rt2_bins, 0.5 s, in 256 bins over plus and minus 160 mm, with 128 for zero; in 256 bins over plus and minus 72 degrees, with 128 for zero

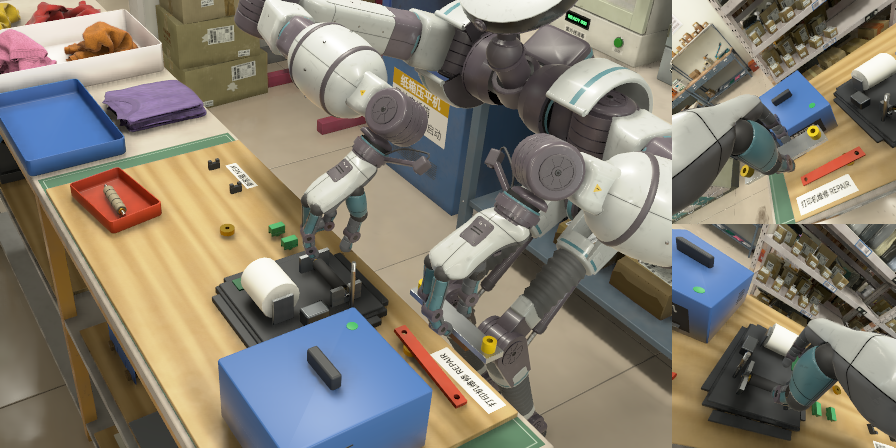R 673 144 967, 4 0 -100, 99 -14 4, 24, tips 22 28 153, 22 88 155, 9 56 86. L 652 441 1034, 0 0 -100, -100 1 0, 25, tips 21 -35 156, 31 -81 157, 4 -81 157. Base. Camera 1303 1100 1815, -46 -68 -57, -84 54 3

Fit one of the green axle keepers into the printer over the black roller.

0 127 70 164 128 128 133 202 128 128 129 128 128 128 128 127 132 128 128 128 128 128 128 232 128 128 128 128 128 128 128 128 128 128 128 128
